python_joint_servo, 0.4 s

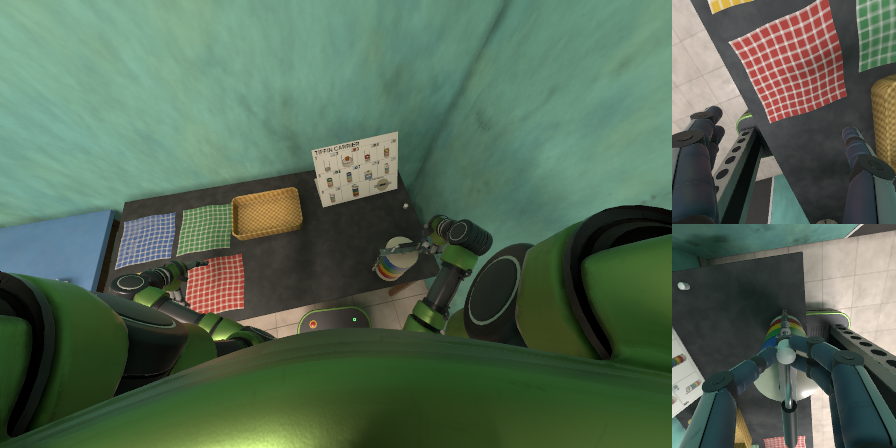R joints 36 -22 134 25 -80 143, 336 -349 291, 0 0 -100, -100 -7 0, 10, tips 0 -14 145, 12 14 147, -12 12 146. L joints 61 -10 114 40 -95 105, 298 472 229, 0 0 -100, 94 -35 0, 126, tips 0 75 145, 12 -74 147, -12 -74 147. Torso joints 843. Base. Camera 93 -5 1027, 43 -5 -90, -11 -99 0
right.servo_j([0.630, -0.380, 2.330, 0.437, -1.399, 2.489])
right.gripper.move(0.010)
right.move_thumb(0.000, -0.014, 0.145)
right.move_index(0.012, 0.014, 0.147)
right.move_middle(-0.012, 0.012, 0.146)
left.servo_j([1.070, -0.176, 1.983, 0.694, -1.658, 1.835])
left.gripper.move(0.126)
left.move_thumb(0.000, 0.075, 0.145)
left.move_index(0.012, -0.074, 0.147)
left.move_middle(-0.012, -0.074, 0.147)
torso.move(0.843)
base.move(0.000, 0.000, 0.000)

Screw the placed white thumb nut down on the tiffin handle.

right.servo_j([0.551, -0.412, 2.353, 0.227, -1.273, 2.806])
right.gripper.move(0.000)
right.move_thumb(0.000, -0.006, 0.142)
right.move_index(0.012, 0.005, 0.144)
right.move_middle(-0.012, 0.006, 0.143)
